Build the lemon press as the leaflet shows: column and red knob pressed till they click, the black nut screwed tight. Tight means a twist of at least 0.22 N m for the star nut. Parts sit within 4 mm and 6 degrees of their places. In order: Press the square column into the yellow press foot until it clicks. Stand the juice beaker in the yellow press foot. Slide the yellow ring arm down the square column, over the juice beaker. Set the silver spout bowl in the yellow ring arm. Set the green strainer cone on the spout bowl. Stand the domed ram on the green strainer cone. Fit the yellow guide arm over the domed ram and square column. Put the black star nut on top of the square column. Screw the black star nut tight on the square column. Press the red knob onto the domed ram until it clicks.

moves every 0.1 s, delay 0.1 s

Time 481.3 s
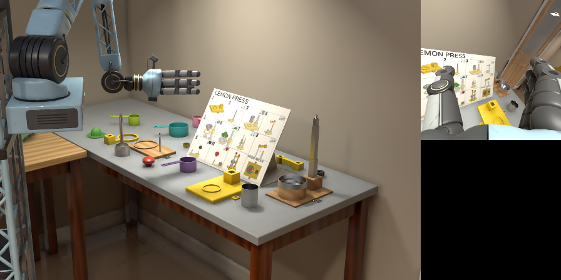C519 R486626773599507511512467406152t500408676i530590678m500590678r470590678e399507774

hold
R500498499
R500493499e500493500
R500486500e500486501
R500480500e500480500
R500475500e499475496
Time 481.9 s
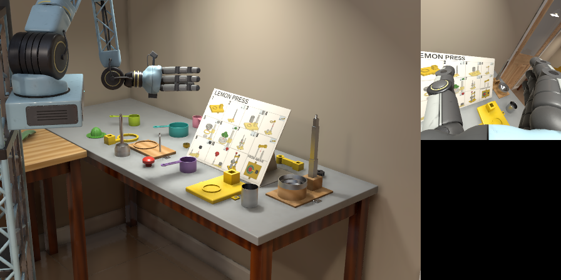C519 R486621773599507511512467406152t500408676i530590678m500590678r470590678e399503774

R500475499e499475496
R500478499e500478499
R500480500e501480501
R500478500e500478500
R500478499e500478500
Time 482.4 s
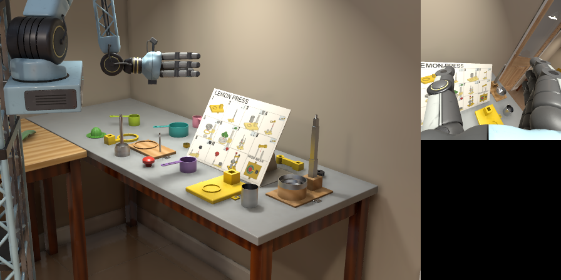C519 R486609773599507511512467406152t500408676i530590678m500590678r470590678e399491773

R500479499e500480501
R500479500e500480501
R500479501e500479501
R500478500e500478500
R500479499e500479500
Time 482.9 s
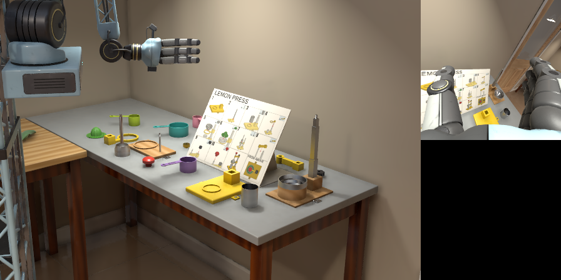C519 R486597773599507511512467406152t500408676i530590678m500590678r470590678e399479773

R500482499e501482502
R500488500e501488506
hold
R500499500
hold
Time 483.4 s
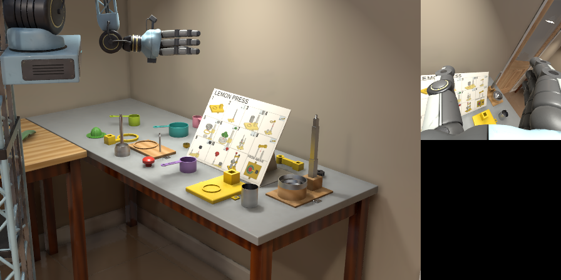C519 R486591773599507511512467406152t500408676i530590678m500590678r470590678e399472775

hold
hold
hold
B501500505
B504500513
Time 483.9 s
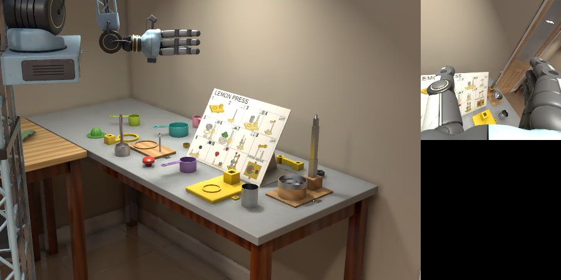C519 R486591773599507511512467406152t500408676i530590678m500590678r470590678e399472774

B507500524
R500500501 B510500533
B512500542
B514501550
R499499500 B516501557
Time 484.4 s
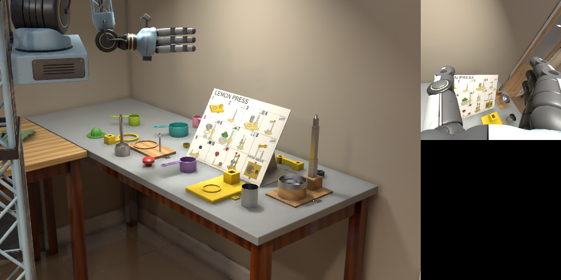C519 R479591787597507522523467408152t500408676i530590678m500590678r470590678e393472778

B519501563
R500500500 B520501568
B521501573
B522502575
R499499500 B522502577
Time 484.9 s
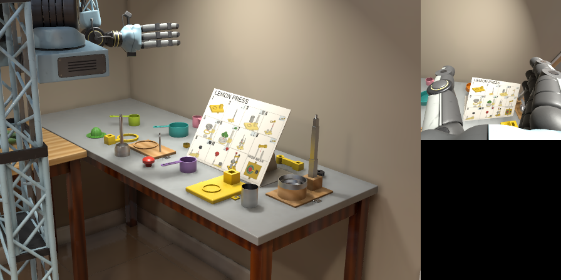C519 R458591816589507545545467417152t500408676i530590678m500590678r470590678e378472786

B522502577
B522502575
B522502573
B521502570
B519501565
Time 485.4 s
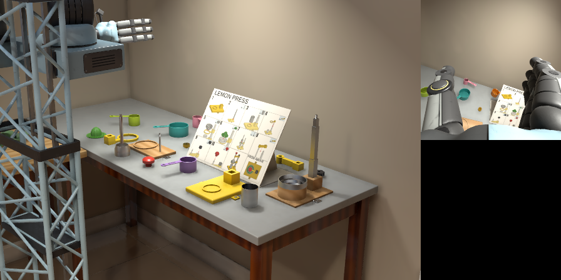C519 R423591842571507570568467434152t500408676i530590678m500590678r470590678e354471789

B517501559
B515501554
R501500499 B514501547
B511501538
R502500500 B508501528
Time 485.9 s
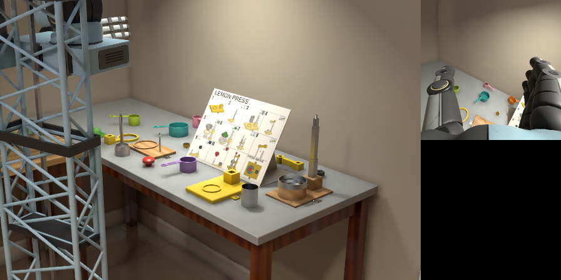C519 R398591853557507582579467448152t500408676i530590678m500590678r470590678e340472788

B505501519
B503500510
R501500500
hold
hold
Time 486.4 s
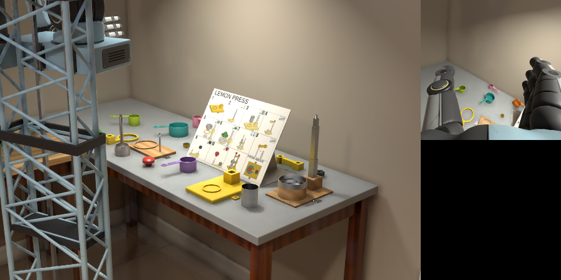C519 R394591854554507584581467451152t500408676i530590678m500590678r470590678e338472787

hold
Ri500501500r500501500
Ri500508497r500508497
Ri500517491r500517491
Ri500528483r500528483
Ri500524484r500524484
Ri500518487r500518487
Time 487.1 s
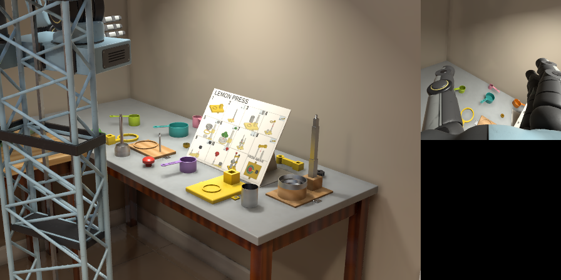C519 R394591854553507584581467451152t500408676i530605671m500590678r470605671e338472787

Ri500510492r500510492
hold
hold
R500494501
R500487501
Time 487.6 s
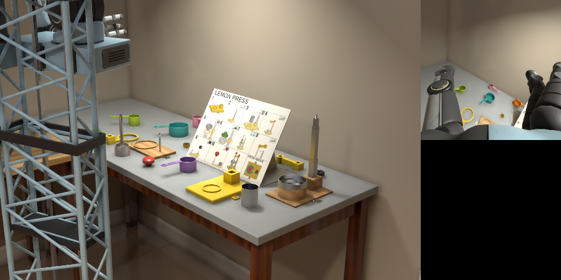C519 R393591854553507584581467451152t500407676i530625657m500590678r470625657e338472787

R500479501500501500500
R499474501
R499473500500501500500
R501475499
R502480498
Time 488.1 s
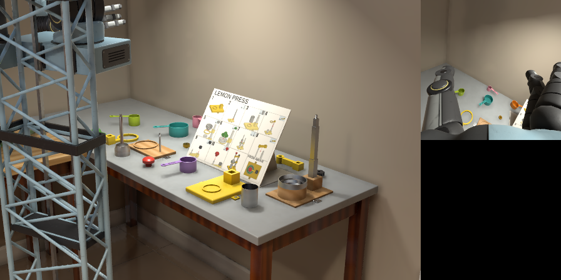C519 R393580855555507584580467450152t500407676i530625657m500590678r470625657e344461780

R502486498500499500500
R501493499500498500500
hold
R500499500
hold
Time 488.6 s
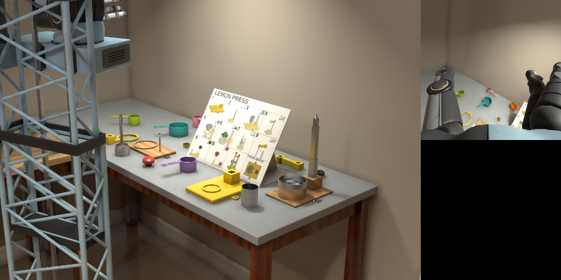C519 R394573854553507584581467452152t500407676i530625657m500590678r470625657e348455775

hold
hold
hold
R501501501
R501501502
R501501503499499500500
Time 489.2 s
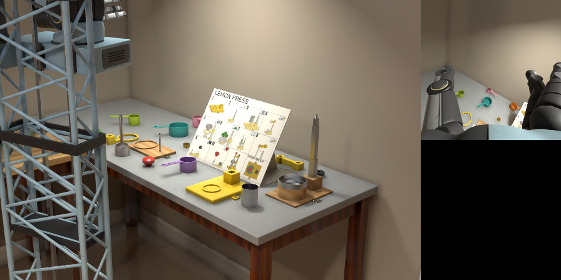C519 R394574854553507584581467451152t500407676i530625657m500590678r470625657e348455775

R501500503
R502500503
R502501504500499499500
R501502505499498499500
R501502505499498499500
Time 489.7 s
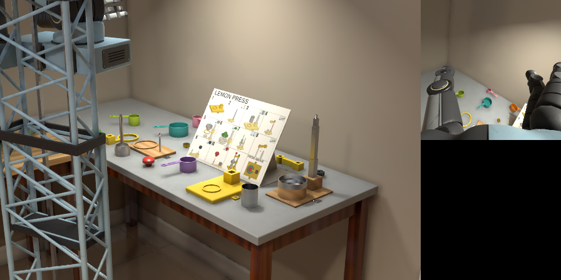C519 R394574857552507585582466453152t500407676i530625657m500590678r470625657e349455776

R502501505499498500500
R503501506499498500500e508499505
R503502507498497499500e509499506
R503503507498497499500e507500506
R503503507499497499500e506501505
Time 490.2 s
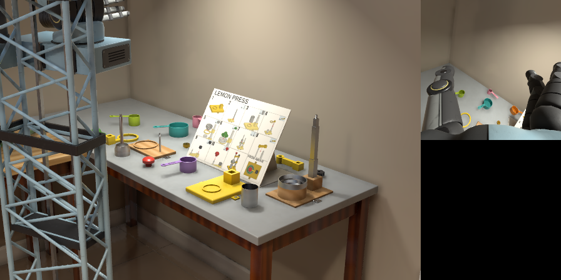C519 R395575860548509587583464458152t500407676i530625657m500590678r470625657e352455778

R503502507499497499500e508501506
R504503508498497499500e508500506
R504503508498497499500e508500506
R504503509498496498500e509501506
R504503509498496498500e510501507
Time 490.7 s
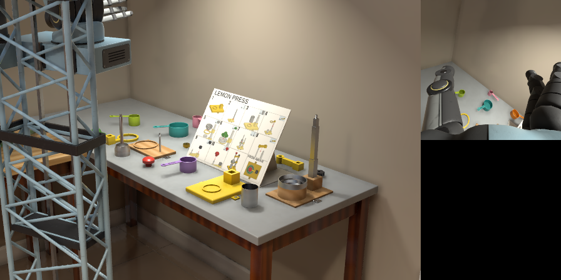C519 R397577864544510589584461463152t500407676i530625657m500590678r470625657e355456781

R506504509498496499500e511500507
R505504509498496499500e511500507
R505504509497496499500e511501506
R505504509497496498500e512500507
R506504509498495498500e513501508
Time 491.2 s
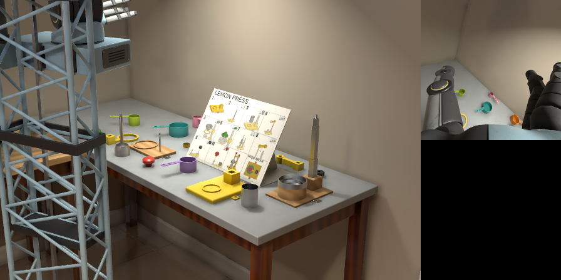C519 R399579869538513592586457471152t500407676i530625657m500590678r470625657e361456785

R507505510498495498500e514502508
R507505509497495498500e514501508
R507505508497495498500e515500507
R507506508497494499500e515501507
R508506508497494498500e516501507
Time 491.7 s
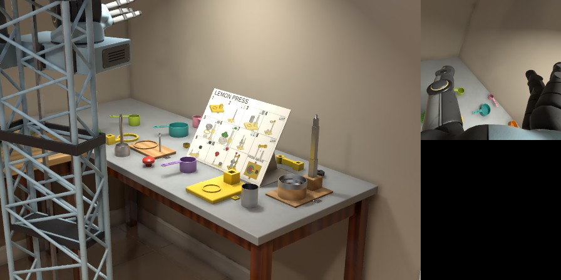C519 R403582875529517594586452482152t500407676i530625657m500590678r470625657e370457789

R508505508497494498500e517501507
R509506507497494498500e518501507
R509506507497494498500e519501507
R509506506497494498500e519501506
R510506506497494497500e519502506
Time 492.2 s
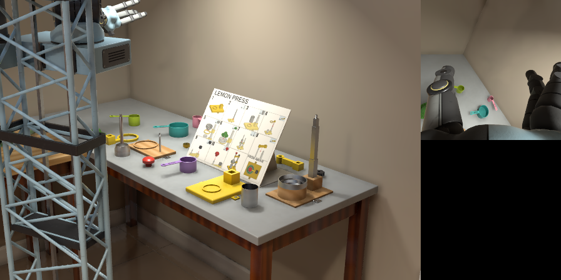C519 R407585878520521596585448493152t500407676i530625657m500590678r470625657e377457792

R510507505497493497500e520502506
R511507504497493498500e521502506
R512507502497493498500e522501505
R512507502497493497500e522501505
R512508501497493497500e523502504
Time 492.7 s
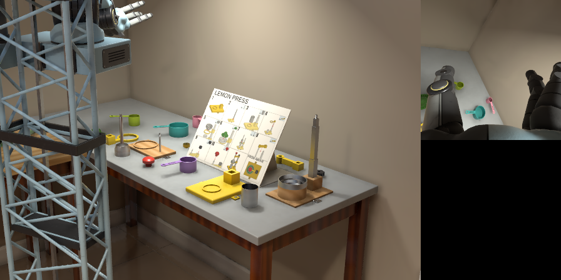C519 R413590880509526596582443508152t500407676i530625657m500590678r470625657e390459796

R512508500497493497500e523502503
R513508499497492497500e524501503
R513508498497492497500e524501503
R514509497497493497500e525501502
R514508495497492497500e525501500
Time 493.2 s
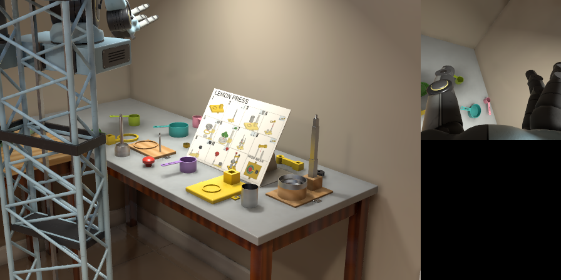C519 R419594880499530595577440520152t500407676i530625657m500590678r470625657e400459797

R514508494497492497500e525501500
R515508492497492497500e526501499
R515509491497492497500e526501498
R516508490496492497500e526501497
R518507488496492497500e527500495
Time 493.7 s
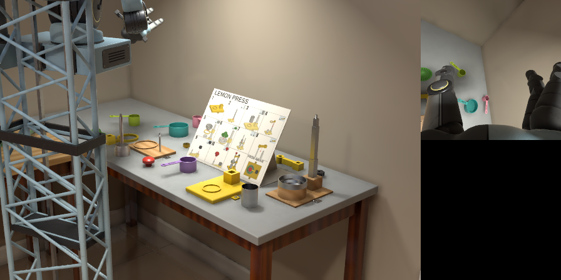C519 R426599876487536592570437534152t500407676i530625657m500590678r470625657e413461797

R521507487497492496500e527500494
R524507485497492496500e527500492
R527505483496492496500e527498490
R531503480495493496500e526495487
R537503477494494495500e525494484
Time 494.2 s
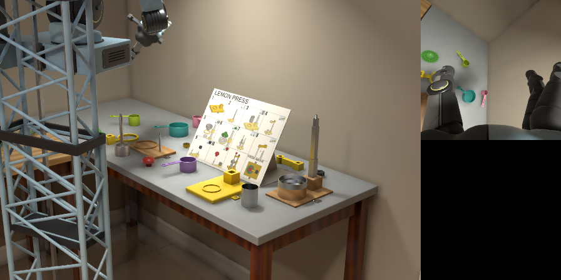C519 R440603866477544586558435549152t500407676i530625657m500590678r470625657e430460792

R543502474494495495500e523493482
R549500470493496494500e522491479
R553498466492498493500e520488476
R559497461491499492500e517487474
R563496455490501492500e516487473
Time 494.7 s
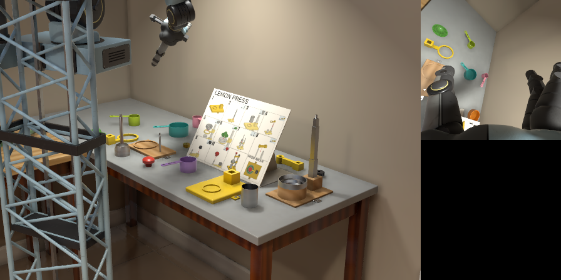C519 R467603848478558578547436561152t500407676i530625657m500590678r470625657e441455780

R566495451489503492500e514486471
R564495449489504493500e514487472
R560496450490505494500e513490474
R553498453492507495500e513493476
R545500457493508496500e513495479
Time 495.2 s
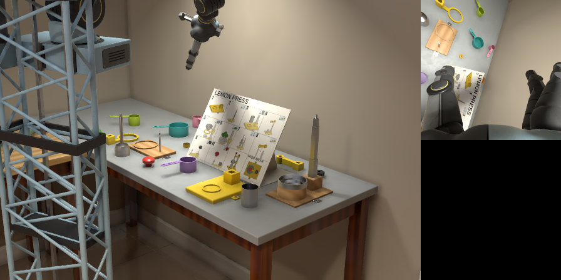C519 R497602823490572568544442568152t500407676i530625657m500590678r470625657e448450768

R537502462495508498500e514497482
R530505468497508500500e516500484
R525507473498509502500e518503486
R521509477500509503500e519504487
R517510480501509503500e520506487
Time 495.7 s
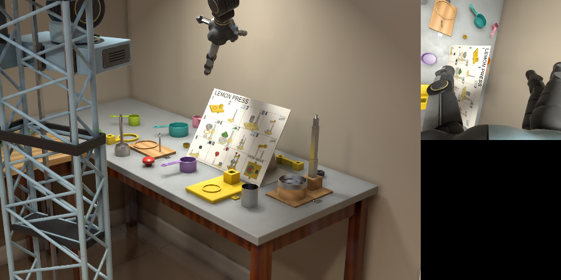C519 R514604805500576564554446564152t500407676i530625657m500590678r470625657e456449759

R515510483502509503500e520506487
R514510484502509504500e520506487
R513511485502509504500e520508486
R513511485503509504500e520508485
R512510485504509504500e520508484
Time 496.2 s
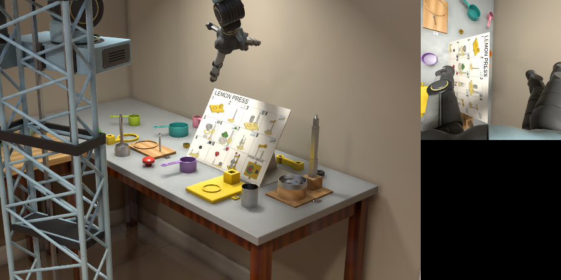C519 R523610795506574567569448550152t500407676i530625657m500590678r470625657e469454750

R512509485504510504500e519508483
R512509484503510504500e518507482
R511509484503509504500e518507481
R511509484504509504500e518508480
R512509484504509504500e517509480
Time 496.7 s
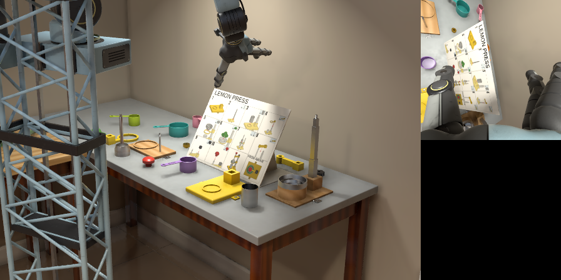C519 R529615787513570571580451534152t500407676i530625657m500590678r470625657e479458740

R511508485504509504500e516508479
R510507485504509504500e515507478
R511507484504510504500e514507478
R511506483504510503500e513508478
R510506484504509503500e513508477
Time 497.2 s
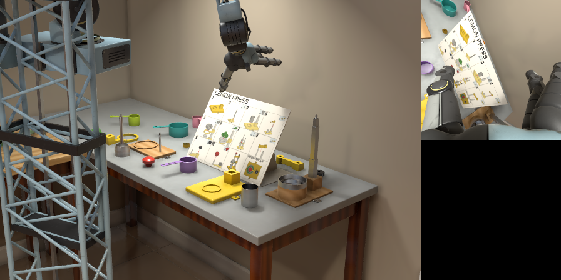C519 R535619779520566572588455517152t500407676i530625657m500590678r470625657e485461730

R510506484504509503500e512508476
R510506484504509503500e511508476
R510505484504509503500e510508476
R510504484504509503500e510508476
R509504484505508503500e509508476
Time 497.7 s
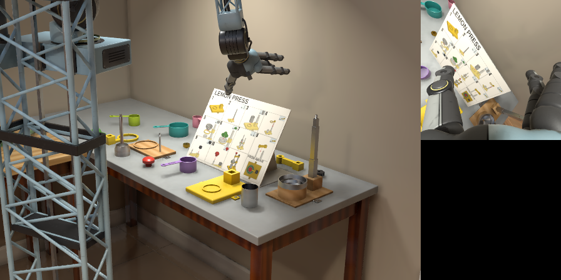C519 R541622770529561573592460497152t500407676i530625657m500590678r470625657e492466715

R509504484505508503500e508508475
R509504484504509503500e507508475
R509503484504509502500e506507475
R509503484504508502500e505508475
R509502484505508502500e504508476
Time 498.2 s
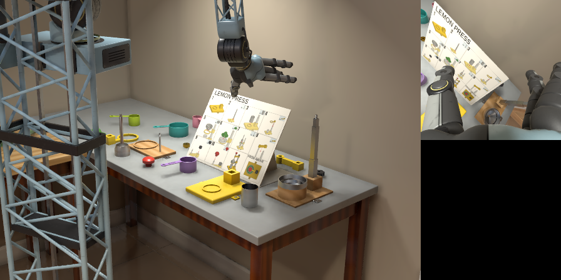C519 R545623762537557573592465481152t500407676i530625657m500590678r470625657e495470705

R509502484505508502500e503507476
R508502484504508502500e502507476
R508501484504508502500e502506476
R507501484504508502500e501507476
R507501484504508502500e500506476
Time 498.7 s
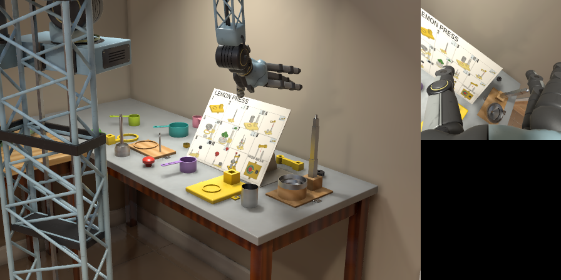C519 R550624752547553571588471463152t500407676i530625657m500590678r470625657e496474689

R507501485504507502500e500507477
R507500485504507501500e500507478
R507500485504507501500e499507478
R507500485504507502500e498507478
R507500485504507501500e498507479
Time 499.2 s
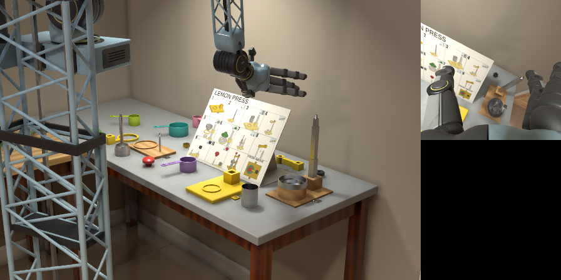C519 R554624745554550568584477451152t500407676i530625657m500590678r470625657e496477680

R506500485504507501500e498507480
R505499486504506501500e497506481
R505499486504506501500e497506482
R505499486504506501500e496506481
R505499487503506501500e496506481
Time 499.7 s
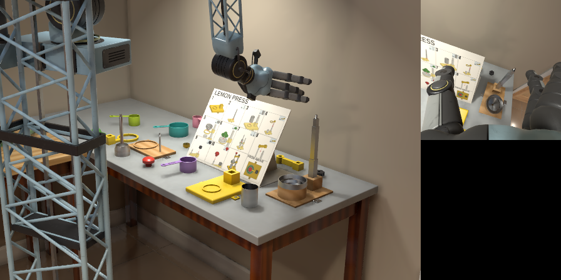C519 R558624736561546564577483438152t500407676i530625657m500590678r470625657e494481667

R505499487503506501500e496505483
R505499487503506501500e496505484
R505499488503505500500e495505484
R504499488503505500500e495505485
R503499488503505500500e496504486
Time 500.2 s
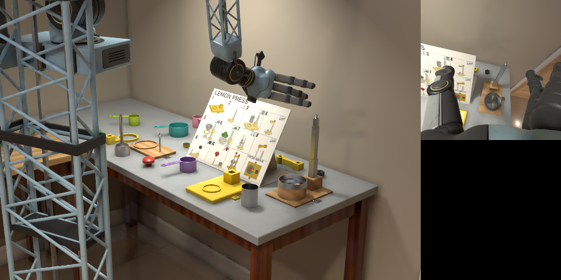C519 R560623729567543560570488430152t500407676i530625657m500590678r470625657e491483658

R503498489503504501500e496505487
R504498489503504501500e495504487
R504498490502504500500e495504488
R503498490502504500500e495504488
R502499491502504500500e496504489
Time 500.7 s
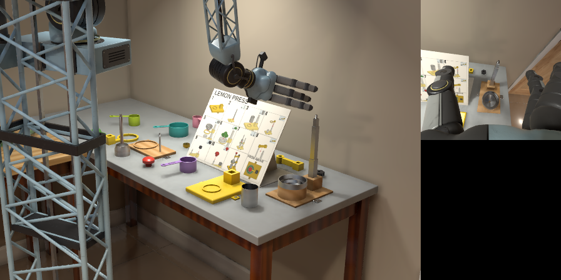C519 R562622723571541557565492424152t500407676i530625657m500590678r470625657e489485652

R502499491502504500500e496504490
R502499492502503500500e496503491
R502499493502502500500e497503492
R502499493502502500500e497502492
R502499494502503500500e497502493
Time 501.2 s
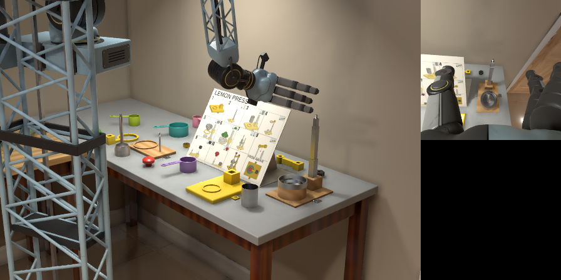C519 R563622719574539554561495421152t500407676i530625657m500590678r470625657e487487647

R501499495e497502494
R501499495501502500500e497501494
R501499495501502500500e498502495
R501499496e498501496
R501499498501501500500e498500497
